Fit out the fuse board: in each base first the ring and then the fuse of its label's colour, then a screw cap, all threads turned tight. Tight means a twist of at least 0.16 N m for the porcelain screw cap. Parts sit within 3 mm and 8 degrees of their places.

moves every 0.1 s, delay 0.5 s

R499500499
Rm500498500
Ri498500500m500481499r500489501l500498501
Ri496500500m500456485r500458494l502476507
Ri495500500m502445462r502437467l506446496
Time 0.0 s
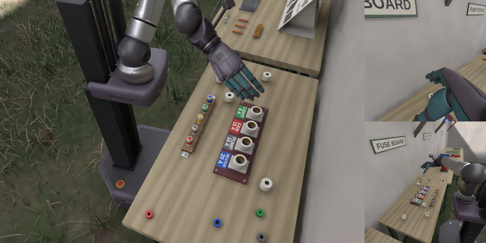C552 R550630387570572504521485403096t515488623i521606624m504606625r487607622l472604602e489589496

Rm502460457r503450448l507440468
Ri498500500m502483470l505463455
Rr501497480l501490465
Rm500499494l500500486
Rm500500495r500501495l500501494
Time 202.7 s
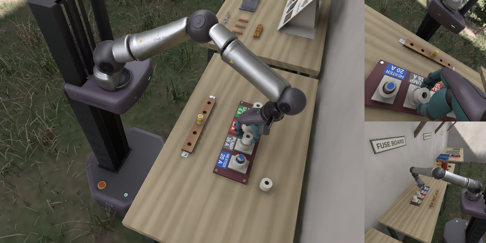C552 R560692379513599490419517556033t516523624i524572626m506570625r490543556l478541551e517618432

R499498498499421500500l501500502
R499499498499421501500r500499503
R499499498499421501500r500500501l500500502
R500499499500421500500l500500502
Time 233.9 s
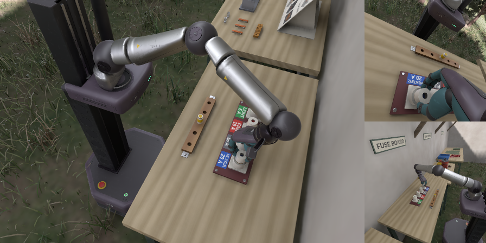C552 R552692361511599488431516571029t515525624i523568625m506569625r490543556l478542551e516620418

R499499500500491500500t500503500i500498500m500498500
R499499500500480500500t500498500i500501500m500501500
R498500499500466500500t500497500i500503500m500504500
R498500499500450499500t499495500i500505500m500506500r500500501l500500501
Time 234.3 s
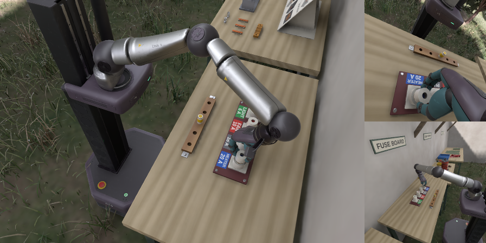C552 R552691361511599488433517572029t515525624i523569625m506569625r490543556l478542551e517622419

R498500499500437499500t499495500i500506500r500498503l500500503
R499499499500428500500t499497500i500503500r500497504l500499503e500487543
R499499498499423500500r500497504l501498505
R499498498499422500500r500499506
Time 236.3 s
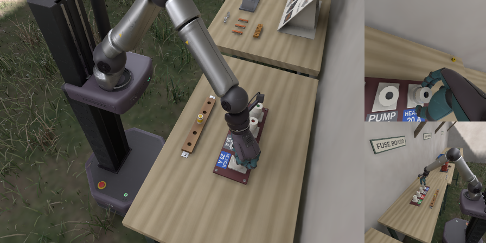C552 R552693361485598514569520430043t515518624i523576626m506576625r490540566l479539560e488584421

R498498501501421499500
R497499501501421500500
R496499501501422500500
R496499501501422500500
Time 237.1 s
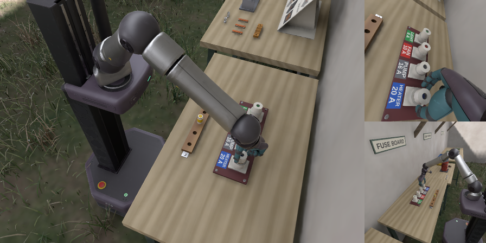C552 R552692361487598484563520575043t515518624i523576626m506576625r490540566l479539560e477594385

R497500500499423501500
R497500500500434501500e505510497
R498500501500449501500e491522477
R499499499500465501500e483533464
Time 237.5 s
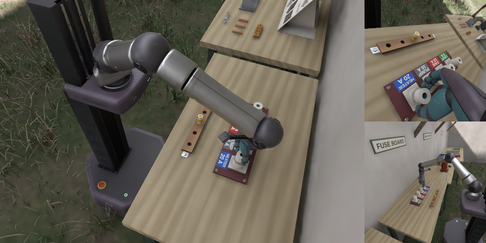C552 R552691361504598480486521597043t515518624i523576626m506576625r490540566l479539560e483604380

R500498498500479500500e484529470
hold
hold
hold
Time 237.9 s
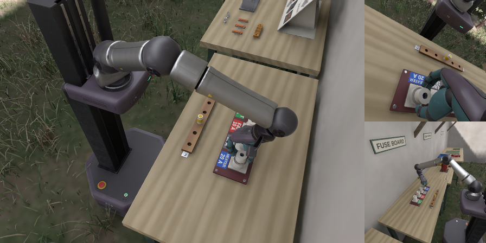C552 R552692361518598488420521556043t515518624i523576626m506576625r490540566l479539560e489608383

hold
hold
R499499501500504500500t500505500i500495500m500495500
R499499501500509500500
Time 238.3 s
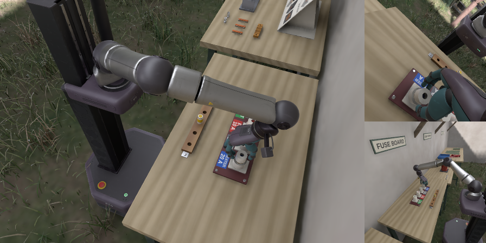C552 R552692361520598495406520529043t515518624i523576626m506576625r490540566l479539560e485616373

R499499501500521500500t500505500i500494500m500495500
R499500501500534500500t500504500i500494500m500495500
R500500502500550500500t500504500i500499500m500495500
R501500502500563500500t501504499i500498499m500498499l500500499e486503490
R502500502500572500500t502512497i499494498m500495497r500501498l500500498
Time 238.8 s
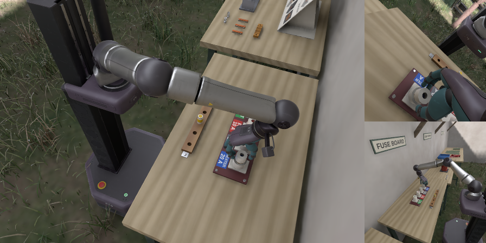C552 R552691361520598495406520528041t515519624i523575626m506575625r490540566l479539560e485616373

R502500501500577500500t502515496i499492498m500494497r500500497l501500497
R502499501500578500500m500493498r500500497
R502499501500579500500t502516496i499491498m500492498r500500497l501500497
R501499500500579499500t502518495i498490497m500491497r500500497
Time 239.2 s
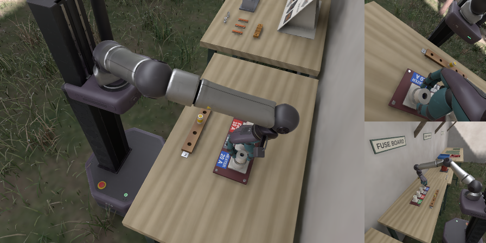C552 R552691361518598490415520549032t514523625i524569626m506570626r490540566l479539560e484617372

R501499500500579499500t502519495r500500497l500500498e465465507
R501499499500579499500t502517495i498491498r500500497l500500498
R501499499500579500500t503519495i499490498l500500498
R500499499500579500500r500501498l500501498
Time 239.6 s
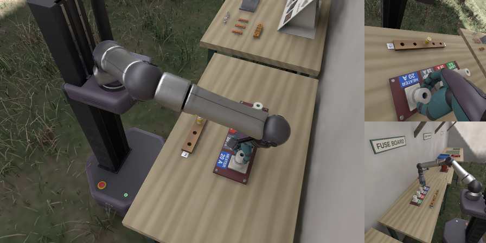C552 R552692361504598479481521596030t515525624i524569625m506570625r490540563l479539557e477615368

R500499499500578500500
R499499499499578499500r499501498l500501499
R498499498499578499500
R498499499499577500500
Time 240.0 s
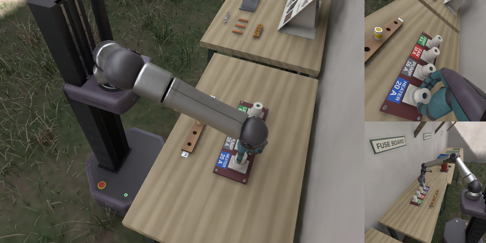C552 R552692361487598483559521578030t515525624i524569625m506569625r490540560l479539554e466605369

R498499499499576500500r500502499l500501499
R497499499499576500500
R497499500499577500500
R497498500499578500500
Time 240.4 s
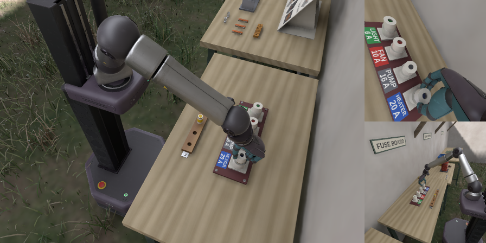C552 R552692361478598499597522508029t514525624i524568625m506569625r490541558l479540552e466590382

R497498500499579501500e548519551
R497498501499579501500
R497498501499579502500
R497498502500578502500t504519494i498490497l500501500
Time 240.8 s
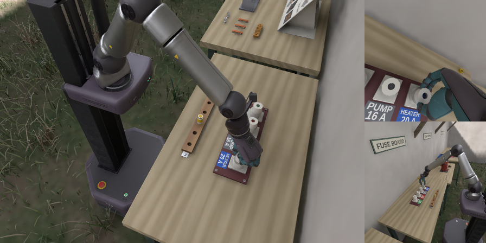C552 R552692360483598513578522442029t514525624i525568625m506569625r490542556l478541551e478582405

R497499502500578502500
R498499503500578501500
R498498503500578501500
R499498504500578501500
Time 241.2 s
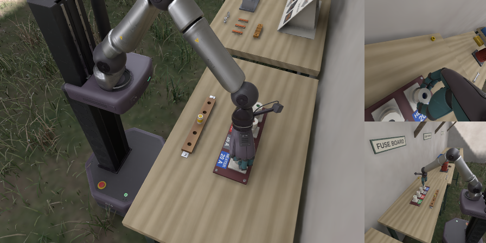C552 R552692360502598522499522402030t514525624i525569625m506569625r490543556l478541551e492586423

R499498504501578500500
R500499504501579500500
R500499503501577500500
R500499503501564500500e506520479
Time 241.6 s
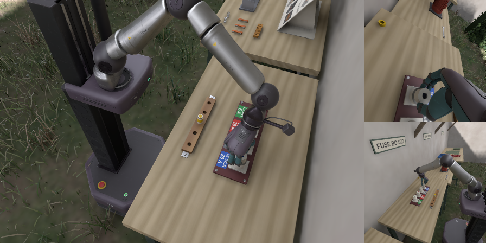C552 R552692360517598513426521436030t515524624i524568625m506569625r490543556l478542551e503596427

R499499502502548500500e514526498
R499499501501533500500e522536515
R500498501501520500500t505519495i498490498e521535519
hold
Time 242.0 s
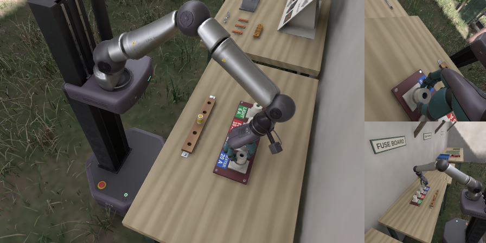C552 R552692361521598496403521512030t515525624i524569625m506570625r490543556l478542551e509606421

hold
hold
Rt503517496
Rt502512497i498492498m500494498
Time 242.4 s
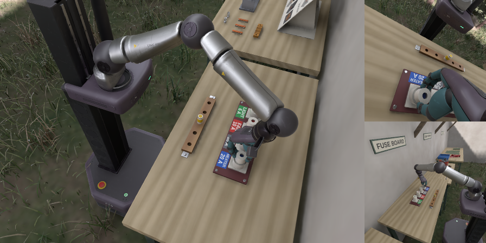C552 R552693361515598486428521566029t515525624i524568625m506569625r490543556l478542551e513614418

hold
hold
Rt502515496i499491498m500493498
R498497500t502517496i499490498m500492498
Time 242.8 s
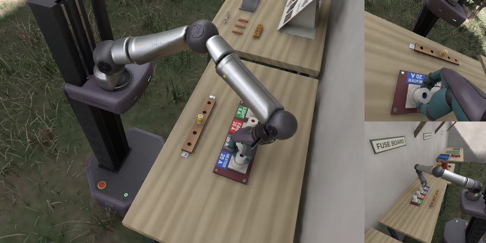C552 R552693361514598485434520572030t516525624i524569625m506569625r490543556l478542551e516620421

Rt502518495i498489497
Rm500492497
Rt501513497i498492498m500494498
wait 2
R499498500499497500500t501507499i500496499m500497499
R499498500499491500500t501500500i501500500m500499500
R498498500499479499500t500498500i500502500m500502500
R498498500500466499500t500496500i499504500m500504500
R498499499500450500500t499495500i499505500m500506500r500499502l500499501
R498500498500437500500t499495500i500504500r500497503l501498505
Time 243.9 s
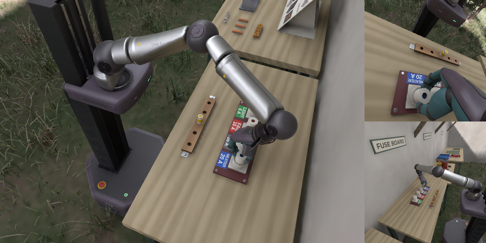C552 R552692361514598485433520572030t516524624i523569625m506569625r490543556l478542551e516620421

R499500498500428500500t499498500r500498506l500499503e499488536
R499499498500423500500l501499505
R499499498500422501500r500500503l501499504
R500499498499421501500r500500502
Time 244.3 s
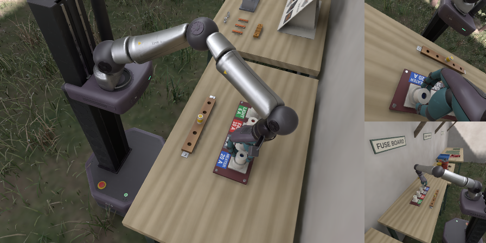C552 R552692361517598487422521559035t516522624i523572625m506571625r490543556l478542551e516619423

R500499498499421501500r500500502l500500502
R501499499499421500500r500500502
R501499499499421500500r500500502l500500501
R501500500499421500500r500500502
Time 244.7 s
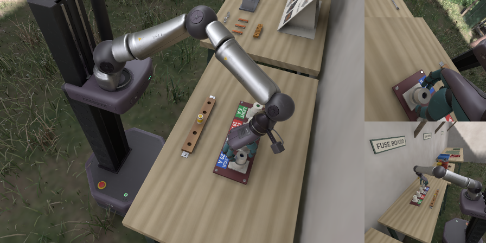C552 R552692360522598501403522495043t515518624i523576625m506576626r490540562l478540555e516615433

R501500500499421500500
R501500500499421500500
R501499500499422499500
R501498501499422499500
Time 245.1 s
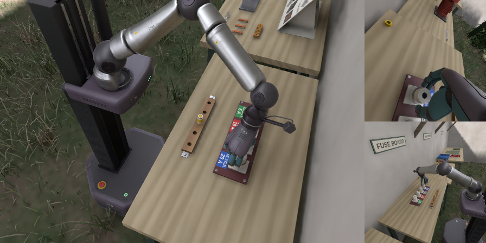C552 R552692360514598517439522424043t515518624i523576625m506576626r490540564l478540559e510605441

R501497501500422498500
R501497501500421498500
R501496501500421498500e457504425
R501495501500421498500
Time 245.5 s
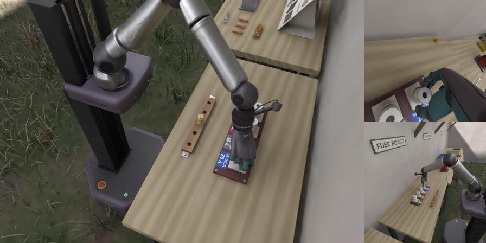C552 R552693361493597521526522406043t515518624i523576625m506576626r490540566l479539559e498591434

R501496502501422498500
R500497502501422498500
R499498502502422499500
R497499502502421499500
